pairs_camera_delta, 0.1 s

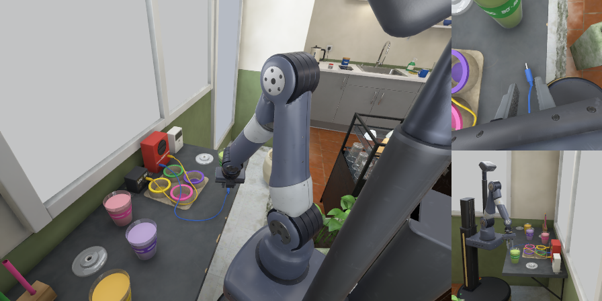R 10 144 908, -6 52 85, 100 5 5, 30. Base. Camera 673, 5 -84 -55

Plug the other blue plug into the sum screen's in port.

position x=+3 y=+1 z=+1 rotation rx=-0.3 ry=+0.7 rz=+0.0 | base forward=+0 left=+0 turn_left=+0.0
